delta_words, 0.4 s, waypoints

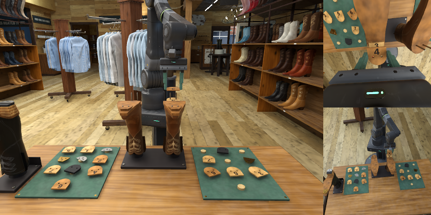R 48 175 912, 0 100 0, -100 0 2, 55. Base. Camera 1209, 0 28 96, 100 1 0

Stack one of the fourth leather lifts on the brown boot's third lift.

R right 1 down 7 tipaway 0 close 10 B500500500
